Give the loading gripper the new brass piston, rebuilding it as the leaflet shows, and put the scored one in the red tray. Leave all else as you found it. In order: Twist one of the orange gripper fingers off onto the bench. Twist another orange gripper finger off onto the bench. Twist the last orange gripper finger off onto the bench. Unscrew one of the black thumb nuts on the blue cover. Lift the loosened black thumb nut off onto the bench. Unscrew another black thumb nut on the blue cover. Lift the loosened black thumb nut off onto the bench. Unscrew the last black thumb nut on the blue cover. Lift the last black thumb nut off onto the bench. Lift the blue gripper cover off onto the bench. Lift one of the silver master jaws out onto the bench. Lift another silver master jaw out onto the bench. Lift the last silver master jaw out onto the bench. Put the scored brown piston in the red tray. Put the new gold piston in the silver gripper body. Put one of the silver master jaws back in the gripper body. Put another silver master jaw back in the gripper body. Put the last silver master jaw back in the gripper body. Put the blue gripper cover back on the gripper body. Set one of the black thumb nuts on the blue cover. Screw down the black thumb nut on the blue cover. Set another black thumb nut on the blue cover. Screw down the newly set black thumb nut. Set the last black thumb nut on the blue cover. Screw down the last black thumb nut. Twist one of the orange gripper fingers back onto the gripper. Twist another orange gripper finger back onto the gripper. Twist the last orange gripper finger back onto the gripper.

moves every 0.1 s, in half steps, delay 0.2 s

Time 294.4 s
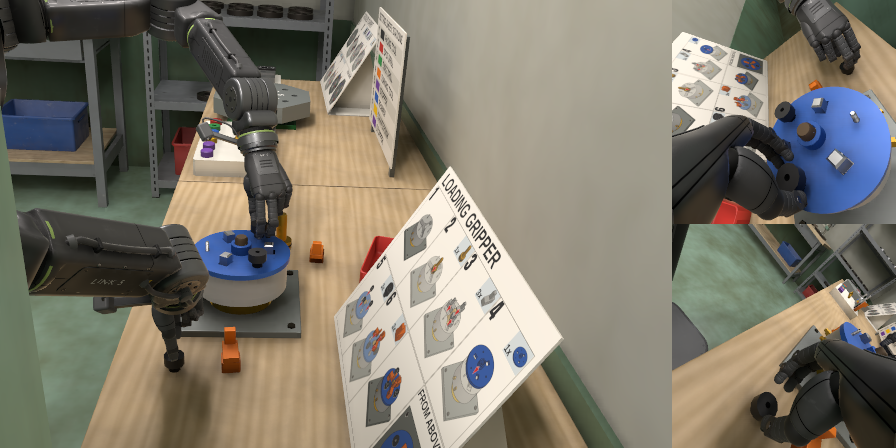C525 R452635433506600503475499597033t512517604i520562605m505563605r492534555l482533550e419556357 L475616488499600507475493596031t512483605i520439605m505439605r492466551l482468546e424552561

L495498498490570503500t501498499i500501500m500502499r500500501e521524455
L495498498494502501500t501494498i499503499m500503498r500499499l500500499
L496498502499436498500t501487496i499504499m500504498r500500497l500500498
L496498502500398500500t501484495i499506498m500505498e465468563
L496498502500380500500t502485496l501500498
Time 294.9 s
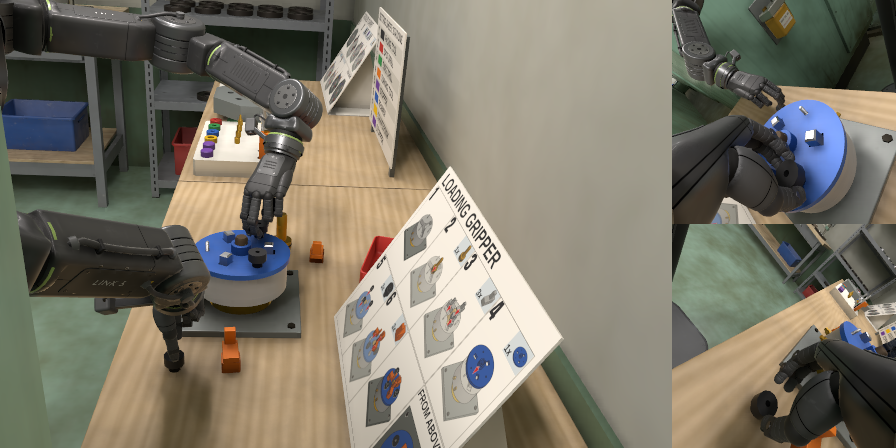C525 R452635432506600503475499597033t512517604i520562605m505563605r492534555l482533550e419556357 L475616488500600501529499596023t513478604i520442605m505443605r491466555l482467550e426558557

L496498502497378499500i500507498m500506498r500500498l501500498
L496496500497384499500r500500498
L495496498497392499500r500500498l500500498e489478517
L495498498497392499500
L497496499498384496500r500500498l500500498
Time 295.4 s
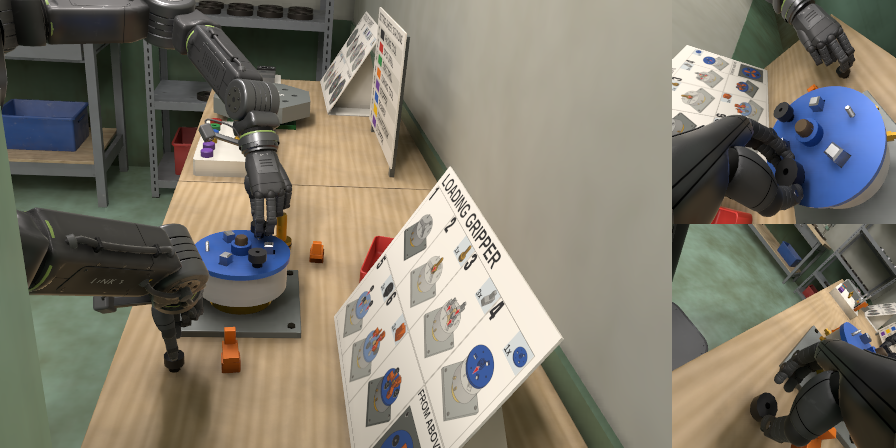C525 R452635433506600503475499597033t512517604i520562605m505563605r492534555l482533550e419556357 L474616489499600502447498585021t512476604i521442605m505443605r492467552l483467547e422546565

L499496498497374495500
L499496498500372496500e534524448
L499494498500396496500r500499498l500499499e535504446
L500492500501438497500e526482459
L500492500
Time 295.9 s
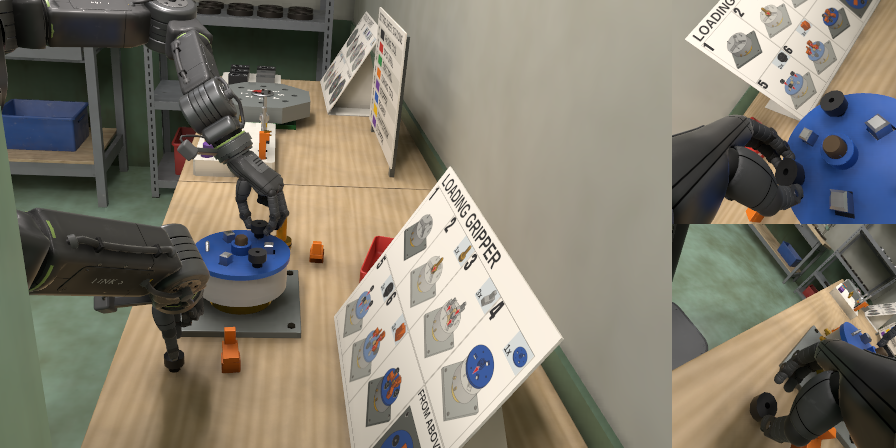C525 R452635433506600503475499597033t512517604i520562605m505563605r492534555l482533550e419556357 L474616489499600500403499523021t512476604i521442605m505443605r492467550l482467545e424552562

L500492500
L498492501i498507499r500499499l500499499
hold
hold
hold
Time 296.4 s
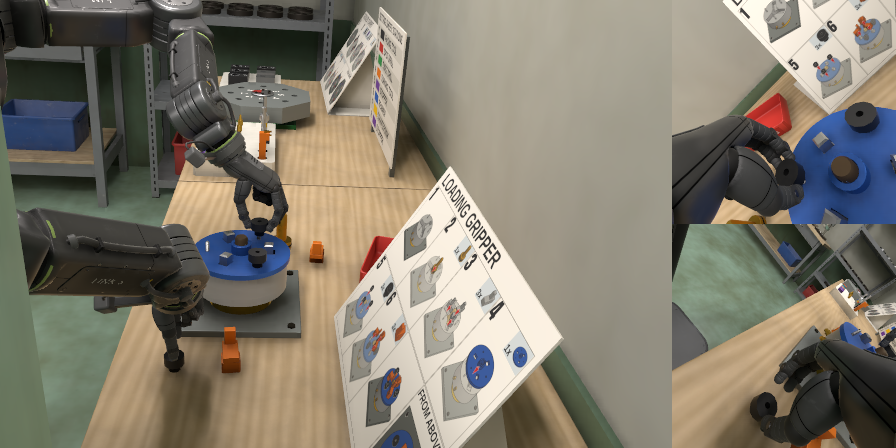C525 R452635433506600503475499597033t512517604i520562605m505563605r492534555l482533550e419556357 L474615488500600500400500496021t512476604i520442605m505443605r492465548l482466543e427550557

R499478503499522503500e499502503 L499476503e500474500
R501456506498546505500e484474483 L496462509e497456504
R506440511497566506500e484458482 L489474540499498498500e483462527
R507438514497574506500e490448489 L477506573e463488558
R512440523497576508500e499450498 L472534601497498499500e445512581
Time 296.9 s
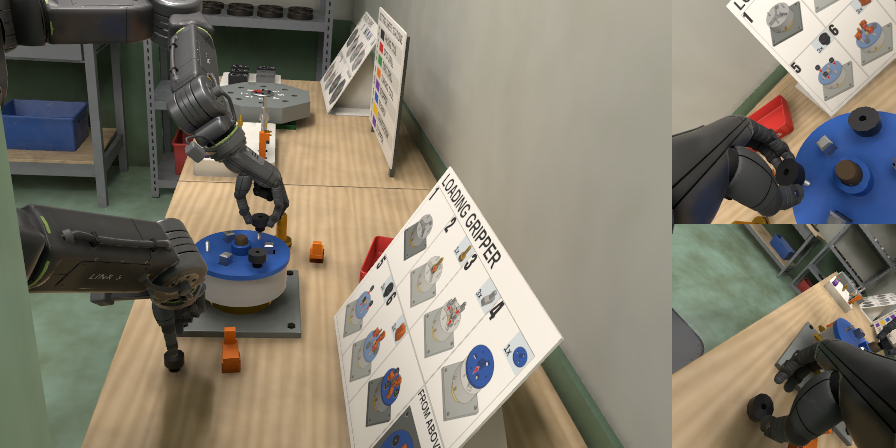C525 R452631433504600501491499600033t512517604i520562605m505563605r492534555l482533550e416552355 L474611489500600500400500496021t513476604i520442605m505443605r492465547l482465543e426545558

R519446531497576508500 L467550614e435534586
R522452538497576508500 L467556619498498501500
R526458541497576508500 L468558616498498501500
R531462547498576505500 L467558614
R537466548498576505500 L468558612498498501500
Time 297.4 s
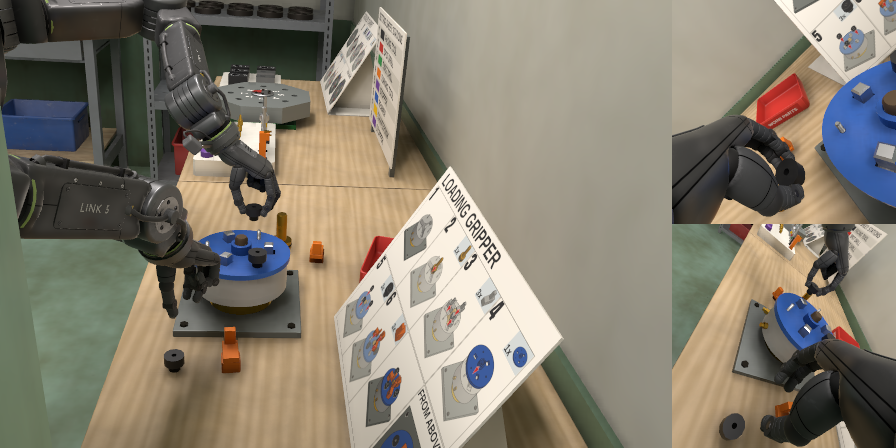C525 R455620437498600497540503592033t512517604i520562605m505563605r492534555l482533550e417545356 L469618508501600499400501494021t513476604i520442605m505443605r492465547l482465543e415549573

R540470554498576505500 L470560606500496500500e427522550
R540472556497578508500 L473564595500496500500i499508498m500505499r500499499e442520535
R541474557497578508500 L482564564e468522517
R540474556497576506500 L490560532e492524502
R540474556497576506500 L496546509e506520495
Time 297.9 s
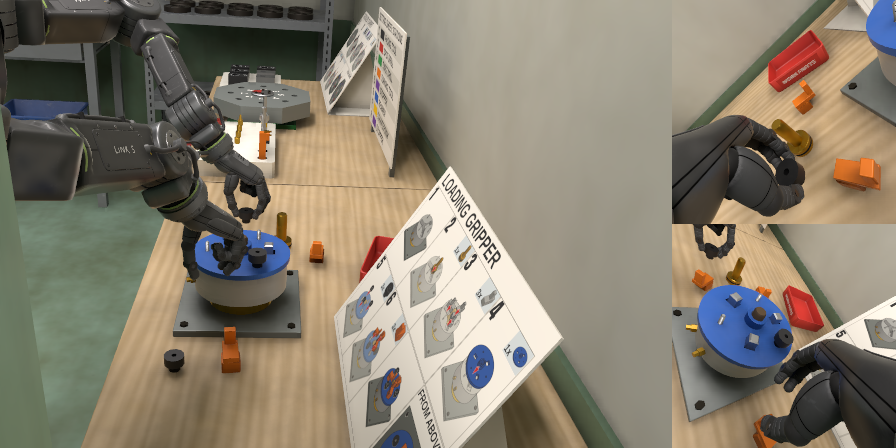C525 R464612449491600499586509551033t512517604i520562605m505563605r492534555l482533550e430545369 L463633534500600498400500492021t513476604i520442605m505443605r492465547l482465543e397555587

R540476554497576506500e551474606 L497532499499500498500t501490497i499506498m500504499e510512493
R538478555497576508500e545450616 Lt500497499i500502499m500501499e507506496
R534482552495574507500e535434622 Lt500501500i500499500m500499500
R526494541497570506500e523438617 Lt500501500i500499500
R517508525496562505500e513454597 Lt500502500i500498500m500498500
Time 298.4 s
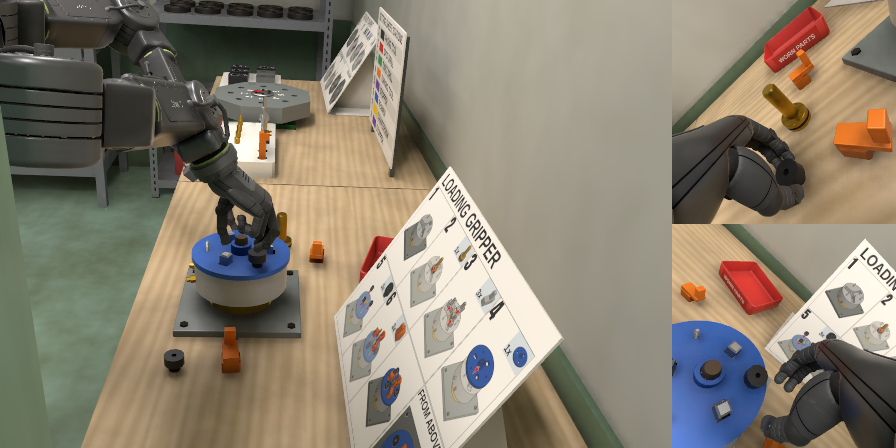C525 R473607461485599503599515497033t512517604i520562605m505563605r492534555l482533550e440537392 L462641536501600497400500492022t512477604i520442605m505443605r492464547l482465543e398558586

R510512511497542504500e507476564 Lt500502500i500498500m500497500
R503508501 Lt500504500i500496500m500496500
R499502498500506500500 Lt500504500i500497500r500500501l500500501
Lt500504500i500499500r500502505l501502502
Lr500501504l500502505
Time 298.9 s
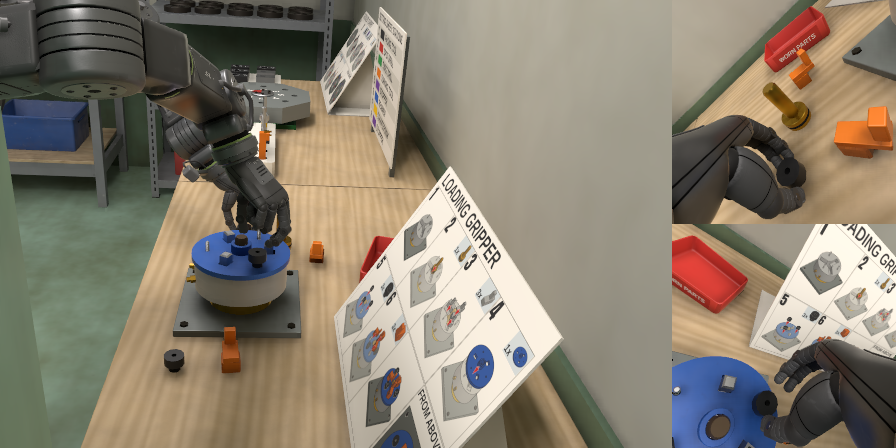C525 R477608466483598506591518463033t512517604i520562605m505563605r492534555l482533550e442531404 L462641536501600497400501492030t512480604i520438605m505439605r492464547l482465543e398558586

Ll500501503
Lr500500502l500500502
R498500496 L498498496l501500501
R499500494 L500498496r500500502
Ll500500501
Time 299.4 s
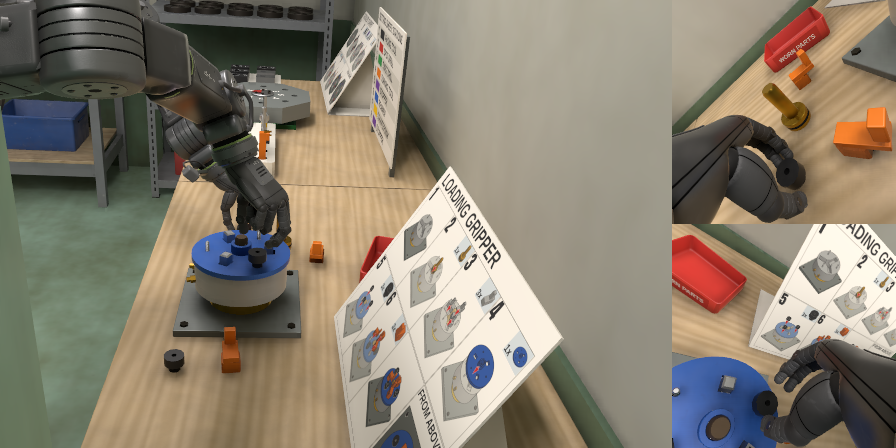C525 R476609466484598507591518463033t512517604i520562605m505563605r492534555l482533550e442531405 L462641536501600497400501492033t512483604i520437605m505438605r492466552l482467547e398558586

Lr500500502l500500501
Ll500500501
Lr500500502l500500501
Ll500500502
R496508497e501500506 L496492497r500500501
R496526497e501498515 L496480497r500501501
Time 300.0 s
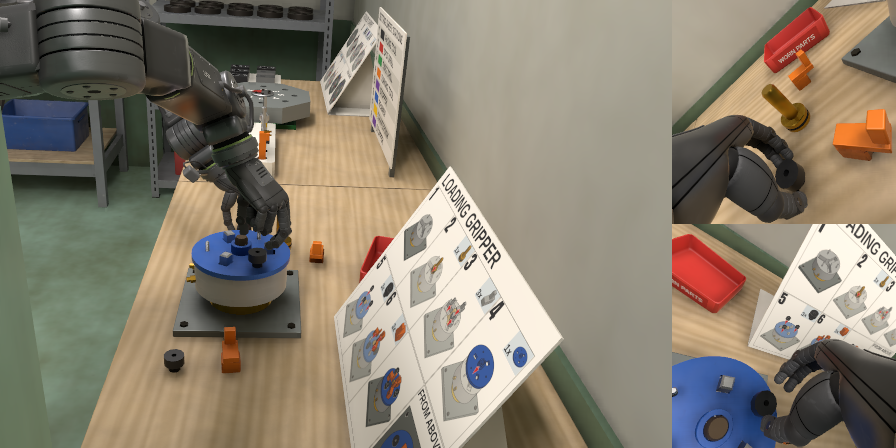C525 R477609466484598507591518463033t512517604i520562605m505563605r492534555l482533550e442531404 L463641536501600497400501492033t512483604i520437605m505438605r492466555l482467549e398558586

R496540497t500504500i499496500m500495500e503502523 L496468497
R497540499 L499462498
R499528498m500495500 L499466498
R498514496t500503500i500497500m500496500
Rt500498500i500497500
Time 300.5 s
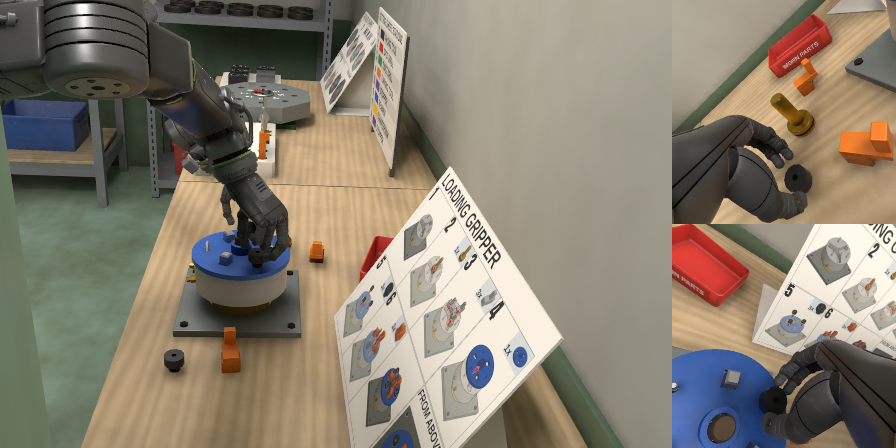C525 R476615466484598506591518463026t512520604i520559605m505558605r492534555l482533550e442532407 L462635536501600497400501492033t512483604i520437605m505438605r492467556l482467550e396555587

Rt500502500i500500501m500499500
Rt501508499i500498500m500497499r500500499l500500499
Rt501514497i499495499m500494498r500500498l500500498
R497498499500474500500t501514496m500494497
R498498501502428499500t501515496i499492498m500491497r500500498l501500498e495496464
R498498501502384499500r500500498l501500498
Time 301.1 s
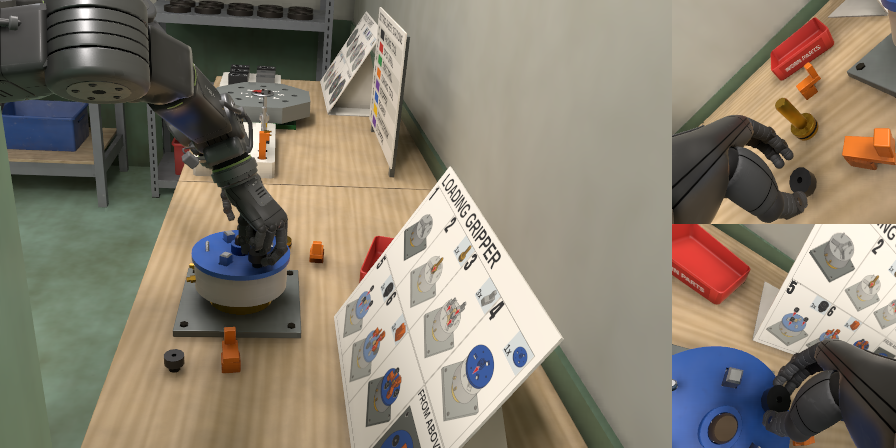C525 R476616466484598506591518464023t512522604i520557605m505556605r492534554l482533548e443532407 L462634536501600497400501492033t512483604i520437605m505438605r492467556l482467550e396555587

R498498501502360499500t501513497r500500498e488498439
R496500502500354500500r500500498l500500498
R495498503500358500500t501514496r500500498l500500498
R495498503502364499500
R494498501502368499500r500500498l500500498e500564462
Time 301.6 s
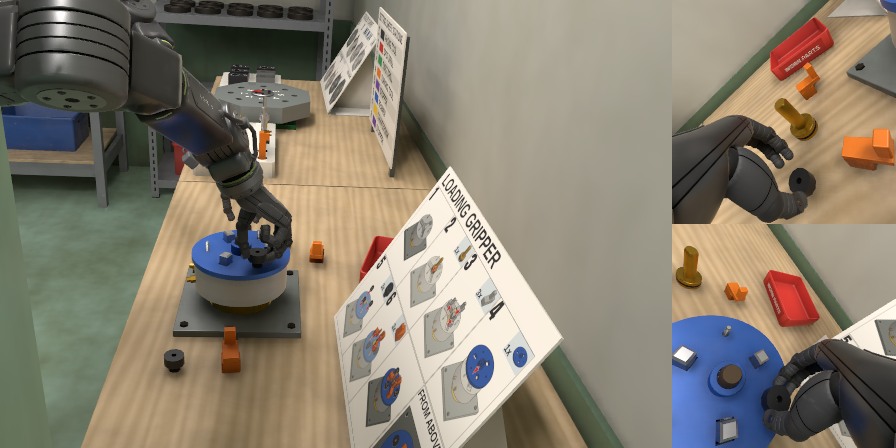C525 R477616466485598489581519556022t513522604i520557605m505556605r492534551l482533545e440532395 L463635536501600497400501492033t512483604i520437605m505438605r492467556l482467550e396555587

R494498501503368501500
R495500498503364501500
R493500499503356501500r500501499l500501499
R492500497503352501500e513556547
R492498497503366501500t500511497i500495498m500494498
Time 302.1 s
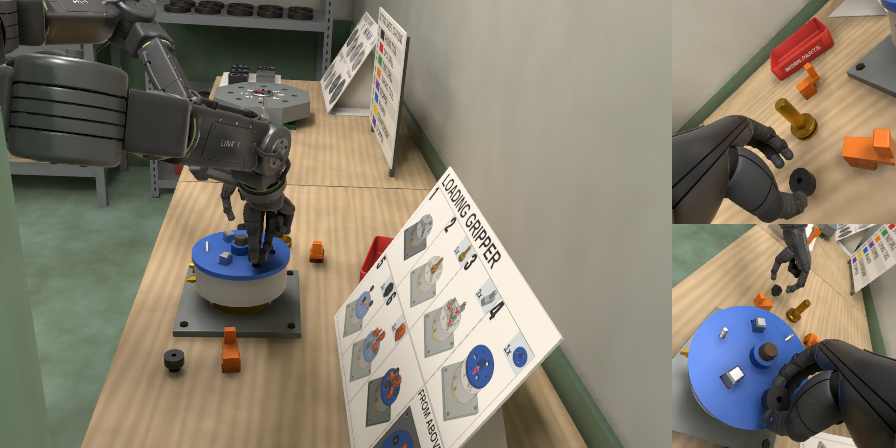C525 R477616466499598482507518598022t513522604i520557605m505556605r492534549l482533544e441544391 L462635536501600497400501492033t512483604i520437605m505438605r492467556l482467550e396555587

R496498497502448499500t500504499i500498499m500498499r500499500
R499500498500544500500t500499500i500501500m500501500l500499500e498484483
R501498497499614498500t500499500i500502500m500502500
R501498497499640498500t500499500i500503500m500502500
R501498497502642499500t501498500i500503500m500502500e488418481
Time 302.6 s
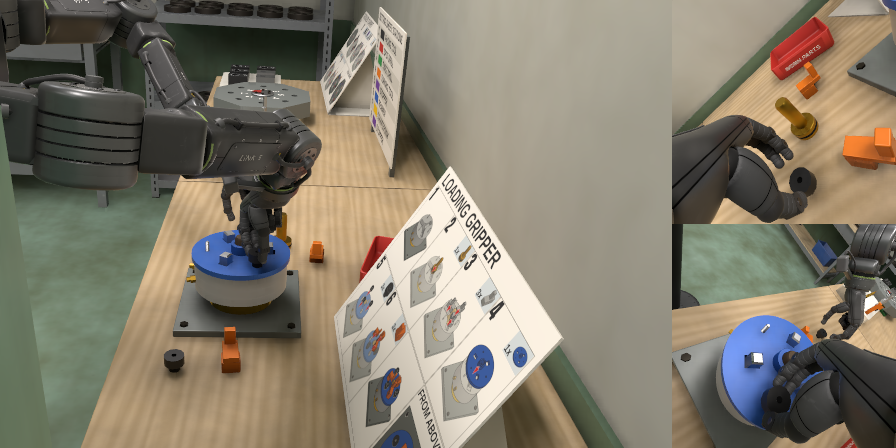C525 R476616466504598483475518595025t512520604i520558605m506558605r492534548l482534543e442548394 L462635536501600497400501492033t512483604i520437605m505438605r492467556l482467550e396555587

R501498497502638499500t500499500e491414505
R499498498502632499500e495446507
R499496498502632499500e500484509
R501496497502636499500m500501500r500500501l500500501
R502496495501642497500
